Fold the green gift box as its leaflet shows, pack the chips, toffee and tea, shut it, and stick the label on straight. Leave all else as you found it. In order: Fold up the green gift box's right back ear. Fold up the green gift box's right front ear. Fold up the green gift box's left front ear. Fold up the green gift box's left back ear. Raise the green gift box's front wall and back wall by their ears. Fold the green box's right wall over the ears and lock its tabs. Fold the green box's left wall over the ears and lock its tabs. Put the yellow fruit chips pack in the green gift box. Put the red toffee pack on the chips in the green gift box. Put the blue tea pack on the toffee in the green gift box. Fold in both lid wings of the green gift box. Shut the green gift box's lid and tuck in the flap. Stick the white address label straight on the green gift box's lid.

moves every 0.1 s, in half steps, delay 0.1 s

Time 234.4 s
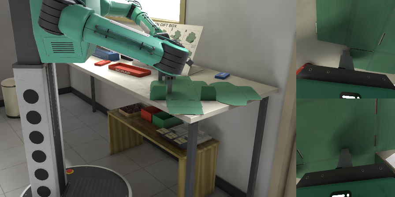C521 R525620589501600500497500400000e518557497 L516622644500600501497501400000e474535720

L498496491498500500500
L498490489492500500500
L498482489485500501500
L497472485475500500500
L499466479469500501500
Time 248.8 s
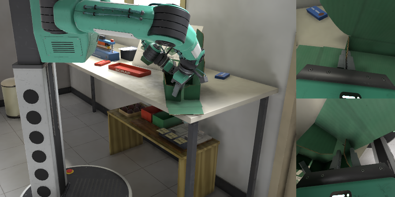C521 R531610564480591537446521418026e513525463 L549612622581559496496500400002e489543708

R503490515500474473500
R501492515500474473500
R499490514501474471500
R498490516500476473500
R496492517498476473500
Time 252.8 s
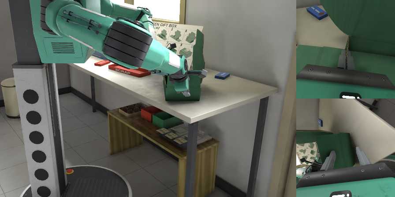C521 R540599552536560571500576435060e486539431 L548612622581559497496500400002e489543708

R508500570496524481500
R509502566488520483500
R507504555478514489500e551538568
R504506544469506492500
R500510533464502497497
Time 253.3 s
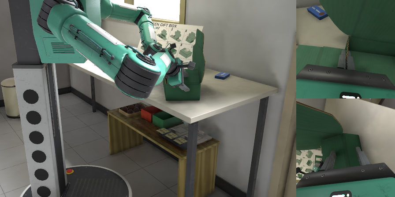C521 R542599567554563556499567426060e495556446 L548612622581559497497500400002e489543708

R499512522461500501500
R499512512460500503500
R499512506459498500500
R499514504459498500495
R499514504460500503500
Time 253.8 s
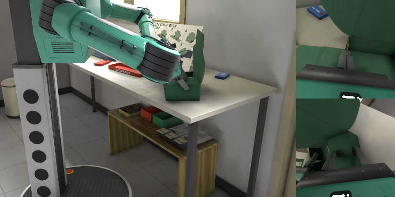C521 R542602570554578531499538407052e509550461 L548612622581559497497500400002e489543708

R497514503460500503496
R497518503461498501500
R497526503463498501500
R498536501468498503497
R498544501479498503500
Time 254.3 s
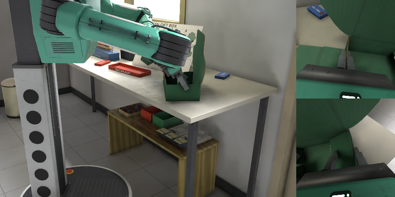C521 R543606570554584503498505400047e517545478 L548612622580560498497500400002e490543708

R498552501489498503500
R497550497498500501490
R497536495
R499520494501500502461
R500502484
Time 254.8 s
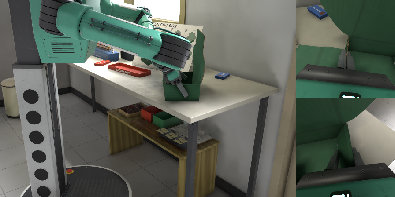C521 R542614569554584499498501400026e517548479 L548612623580559498498500400002e489543708

R500496484
R501496488
hold
hold
hold
R500502498500500500508
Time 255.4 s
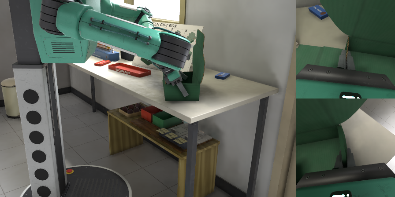C521 R542613566554584499498500400009e516547477 L548612623581559498498500400002e489543708

R500506498
R502514499
R502524499
R500534498
R500540498500500502514
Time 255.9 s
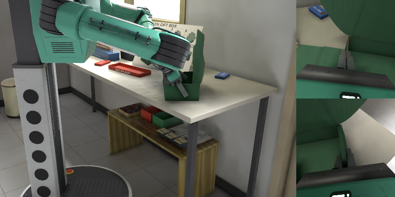C521 R542615566554584499498500400010e516548477 L548612623580559498498500400002e489543708

R501536496495500503500
R501530494488500499506
R504530493480500497500
R504530491476502496500
hold
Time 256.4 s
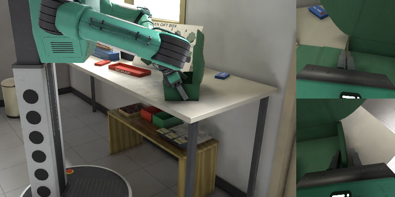C521 R542617566551586493500492400030e517547481 L548612623581559498498500400002e489543708

R505530497489504493500
hold
hold
R505508503508504492496 L503508497498502489524
R506490508523504491500
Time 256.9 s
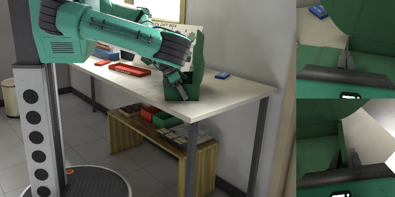C521 R541617565550586491500490401029e517547480 L548612623581559498498500400006e489543708

R507488504517504490500 L501510502
R503492497506502493474 L497506503502500490500
L488488505501500494500
R498498500 L480466507500500498500
L475442510497500503500e480466524
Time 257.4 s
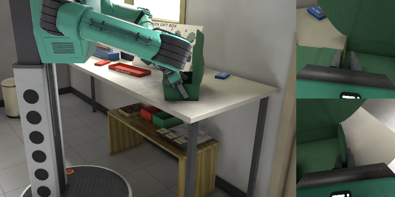C521 R543615567553585500499500400009e516548477 L547610623581558496496499400026e488542710

L472434512493502513500e472448532
L479452518485504521500
L490480524479504526500
L495494528477504527500
L495496528476506529500
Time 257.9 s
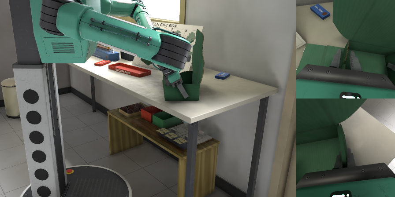C521 R542615567553585499499500400009e516548477 L542600627570570487495486401026e476531720

L496494526476506529500
L496492526477506527500
L493492527477506527500
L490492535477506527474
R499500496504500499500 L486492558474504521500
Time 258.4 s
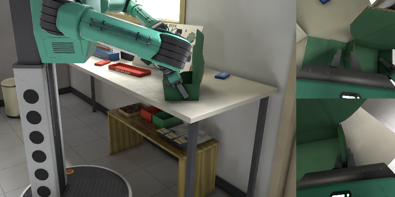C521 R543615567553585500499500400009e516548477 L541598635549580467496464407024e462524727

R499498496511500498500 L480494582474502514500
R497498495519500498500 L475496595478502507500
R497498495523500497500 L473494594481502502500
R498500491527500498500 L474496592482500500500
R500500492527500498500 L475496585484500500500
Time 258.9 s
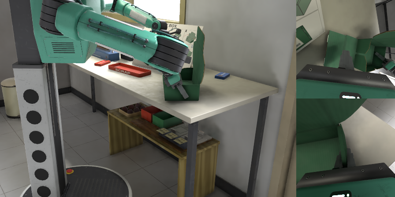C521 R542615566553584511499514401009e512550468 L536597658542576450499445416000e436525733

R500500492527500498500 L481496553487502501500
R499500494523500497500 L487498520491502502500
R499500496515500499500 L494498499496500501500
hold
hold
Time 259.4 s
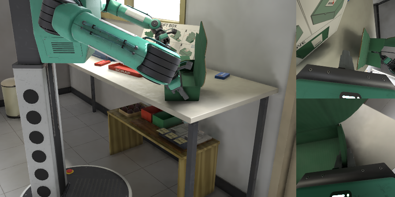C521 R542615565553580526498532405009e506553460 L533596668541571443499438421000e429525734

hold
hold
L497498497
R497500497 L497498495
hold
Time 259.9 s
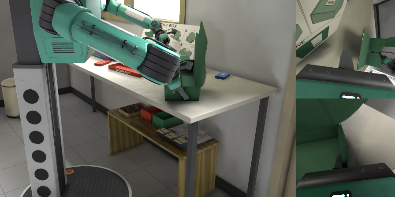C521 R542615565553581526498532405009e506553460 L533596668541571443499438421000e429525734

hold
R499500498
hold
L498500491
L497508454
R499500498 L497512419
R499500498494500499500 L501496426496500499500
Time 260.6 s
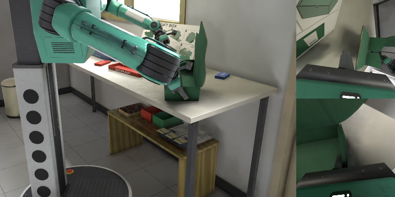C521 R542615564553581526498532405009e506553460 L533598659541571443499438421000e434525733

R498500500486500499500 L507478452492500500520
R499500504478500497500 L511476470490500500500
R499500506474498498500 L515484471488500499540e532496497
R499500506474500498500 L520494462488500499500e542496496
R499500504476500498500 L520502451487500501521e553498492
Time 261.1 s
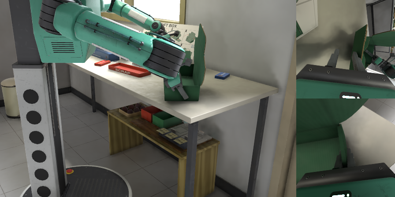C521 R542615565553584511498515401009e512550469 L536595649541566437499431427040e441525732

R499500504480498499500 L517512440487500501500e561502488
R500500502484498498500 L516520432486500499500
R500500502488498497500 L514524423489496495500
R500500502492498498500 L511522418491492494500
L502510433498494493500e552510480
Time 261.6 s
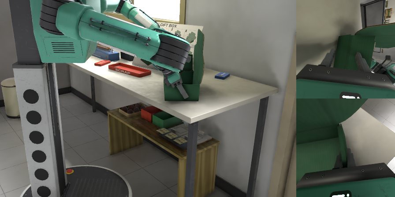C521 R542615566552585498497500400009e516548477 L541600631544558431499424435060e459525728

R498500500500498498500 L501502463505496495500e512540493
L500502484507494496500e494544501
L501502488507492496500
L502500482510494494500
L503500480510496494500
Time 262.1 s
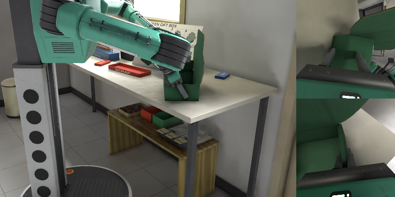C521 R542615566553585498497500400009e516548477 L541601625550559436499427432060e460534727

L499502477515496497500
L498506473527498498500
L500510473535500498497
L500510482539500499500
L498510489541500500494
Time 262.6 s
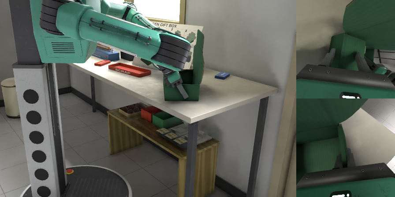C521 R542615566552585498498500400009e516548477 L542603619552571452498445417057e468538723

L497510495541500500500
L499510498539500499500
L499510498539500499500
L499514498539500501494
L499518498539498501500
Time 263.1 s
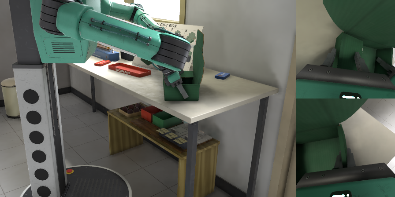C521 R542615566553585499498500400009e516548477 L542605618553582479498477403049e482540715

R500500500 L498524500537498501500
L498532500531500499500
L498540501523500499496
L498546501e517520479
L498542501502500500491e506512491
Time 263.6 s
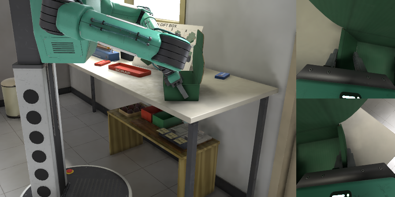C521 R542615566553585499498500400009e516548477 L542614618554584499499500400045e491544706

L499526506e498506500
L500510510500500502463
L500494518
L498490516
L499492506
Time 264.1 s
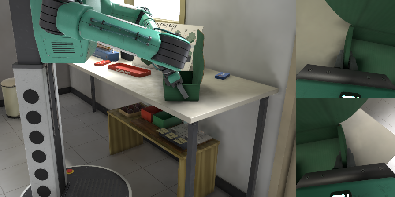C521 R542615566553585499498500400009e516548477 L542616622553585499499500400009e489543709

hold
hold
hold
L497500497498500500508
L499504498
L499512498
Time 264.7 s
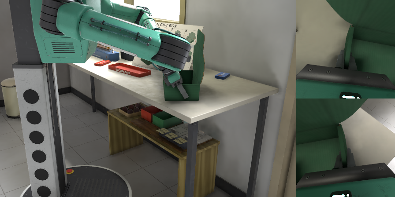C521 R542615566553585499498500400009e516548477 L542616623553585500499500400009e488543709

L499520498
L499530498
L499536498500500502514
L498534500504500501500
L500530502511498497506
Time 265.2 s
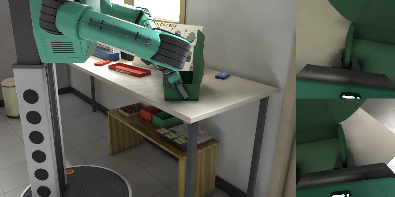C521 R542615566553585499498500400009e516548477 L542618622552586499498500400024e489544708

L501530504520498495500
L501532504522498493500
L502530500516498492500
L502530499
L503530497506496491500
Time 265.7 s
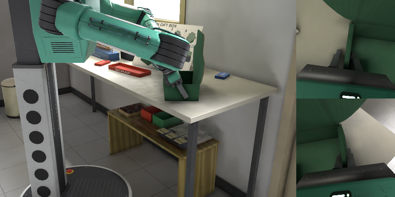C521 R542615566553585498498499400009e516548477 L541619624550586508496511401030e492544706

Le512518484
hold
hold
R498494501502498499521 L503516495496496491500
R498486501 L504498493488494491500
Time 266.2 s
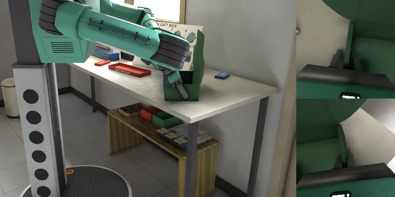C521 R542615566553585499498500400009e516548477 L541619624550586507496511401030e492544706

R498466501 L503468495486494490500
R498444501 L501434496488496491500e486474517
R498418501 L496404499493498494500e489456518
R497404497502502500531 L493394502497496497503e492452515
R498410489503512503500 L481410528497488503500e475456525
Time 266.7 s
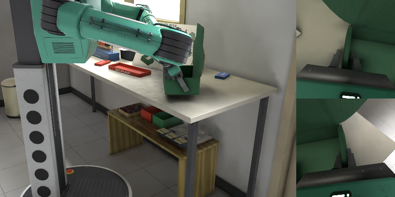C521 R542602566553584499498500400033e517539475 L542604622552585499498500400030e488536711

R499426479506522508500 L466432554495480511504e453462540
R496452474508530510500 L454458573494474517500e435474548
R494470472510534511500 L445476581491470519500e422480549
R493482469510534511500 L444486585491468520500e416478548
R493484469510534511500 L445486583491468520504
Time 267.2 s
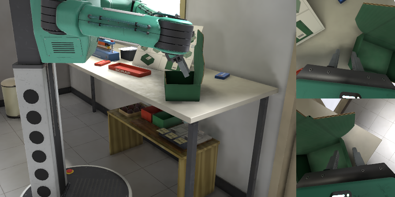C521 R541588561546589493475506403040e516535471 L531590639541591503520495402034e469528723

R493484468510536511500 L443486583493468521500
R495484470510536511500 L443486583493468521503
R495482470510536511500 L443484583491468520500
R494480472510536511500 L443484583491468519500
R493482469510534511500 L442484585493468519500
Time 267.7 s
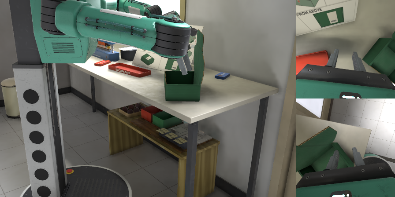C521 R540583553534593489445510417040e514536467 L517587662522597505548493413041e443525732

R493482469510534511500 L442484585493468519503
R495482470510536511500 L442484587494466517500
R494482472510536511500 L441482591495466513503
R492482473510534511500e489490477 L439482592497466512500
R493482471510534511500e488472472 L439482592498464508500e406498488
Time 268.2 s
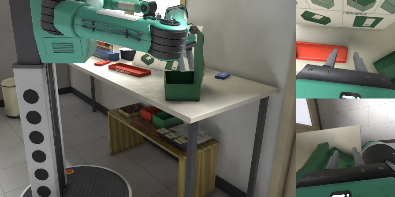C521 R539579546521597489420510440040e511536461 L502583686506600503573497432047e416523733

R494482472510534511500e488472472 L439482590501464506500e409502486
R494480472510536511500 L439482592501466504504e414502481
R494480474512536511500 L439482592503466503500e421500477
R494480472512536511500 L441480593504464501500e424500475
R494482474510534511500 L441480593506466499500e432500473
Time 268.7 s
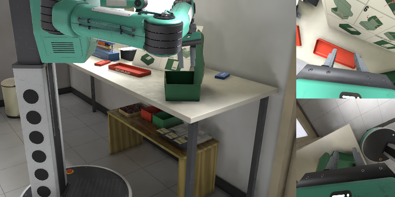C521 R537574539508599494405506470040e507532453 L486578711501600504591501458051e392523728

R494482476508532510500 L441480593506466499505e434500474
R495486480506526508500 L441484593506466499500e443498474
R496490485505518505500 L443484593506466499500e452498476
R498494491503510503500 L444484596508464500500e462498480
L448486596508464500504e473498485
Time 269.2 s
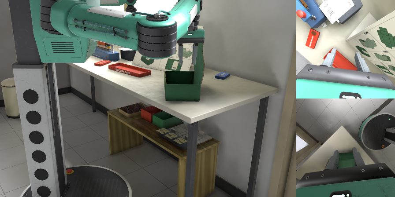C521 R536570534500600499400500493040e504532449 L471574736500600509599501489056e377523721

R499498498 L453492602508466500500e483498492
L459496603508468500504
L466500605508468500500
L474506607508468500504
L486512608510470502500e533500518
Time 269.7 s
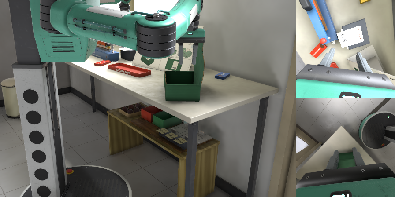C521 R536570534500600500400500494040e504532449 L460573764496599515598501520068e376521720

L493518607510472502504e549504526
L501522607510474502500e557504528
L503528608510476502505
L504536602510478502500
L503542597508480502504
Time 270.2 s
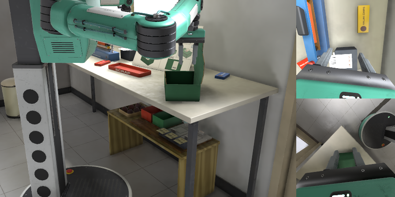C521 R537570534500600500400500494040e504532449 L459579793489597520590501544077e391522727

L504552594508484502500
L505562590505488503505
L505568581505492503500
L504568575506494501500
L504556561504496501500
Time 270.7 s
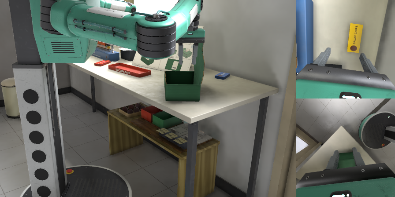C521 R537570534500600500400500494040e504532449 L459596817484596522583501555086e413524733

L504538542504498501500
L503518521
L501502504502500499503
L499496498
hold
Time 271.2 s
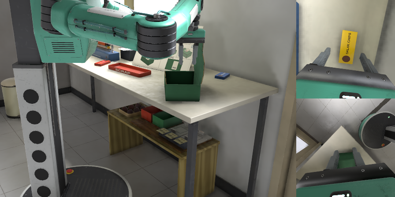C521 R537570534500600500400500494040e504532449 L460603825484596524582500557089e423525734

hold
hold
hold
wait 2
L499496498
hold
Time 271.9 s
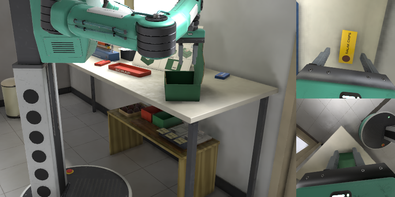C521 R536570534500600500400500494040e504532449 L460603825484596524582500557089e424525734

hold
L500516502500498500500
L500534508500496502500
L503544513501496502500
L503544513502496500500
L501540506
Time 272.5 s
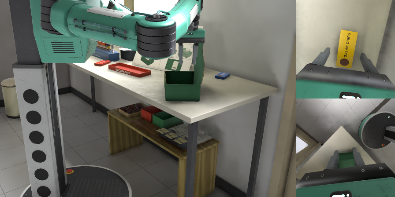C521 R537570534500600500400500494040e504532449 L461612827482596523581501559089e436528733

L498534501
L497530497
L499526496500500500468
L499516496
L499506498
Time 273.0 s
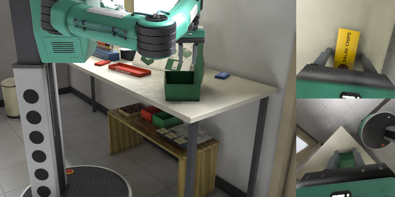C521 R537570534500600500400500494040e504532449 L461620828482596523581501559063e444536731

hold
L499496496500500500497
hold
hold
L497496495500500498490
L497496495500500498490
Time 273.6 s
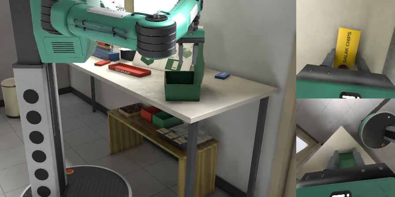C521 R537570534500600500400500494040e504532449 L461621828482596523580501559056e444537731

hold
hold
hold
L499496496500500500508
hold
hold
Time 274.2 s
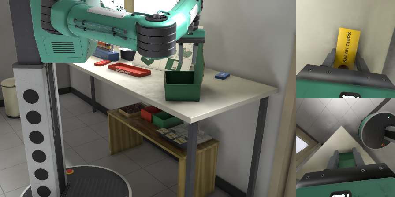C521 R537570534500600500400500494040e504532449 L461621828482596523580500559055e444537731

L497486497
L497470497
L497450495
L497438495
L495440495
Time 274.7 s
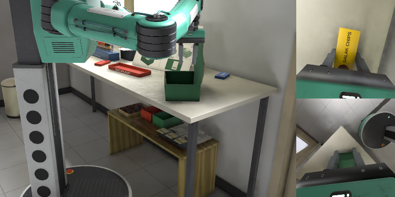C521 R536570534500600500400500494040e504532449 L461612828482596523580500559055e438529733

L497452495
L499468496
hold
L499494498
hold
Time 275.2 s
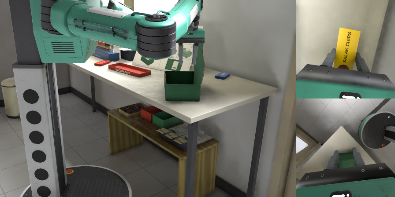C521 R537570534500600500400500494040e504532449 L461605828482596523580500559055e433527733

hold
L498486483500502500500
L500470465498504500500
L499448444499506498500
L501430428499508498500
